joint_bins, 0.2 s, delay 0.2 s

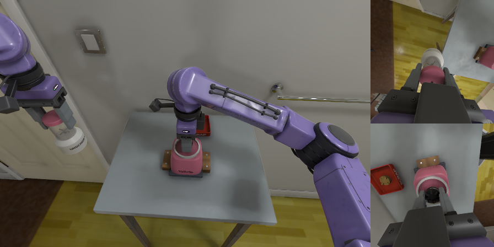R joints 81 24 110 98 -45 -136 -138, 472 -45 115, 0 0 -100, -99 17 0, 34. L joints 156 44 33 100 -18 -101 56, 482 286 227, 0 0 -100, -9 -100 0, 52. Torso joints 676. Base. Camera 129 -7 565, 68 -6 -73, -9 -100 0

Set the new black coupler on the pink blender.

140 131 114 129 127 146 200 61 128 128 128 129 127 129 128 114 130 128 128 128
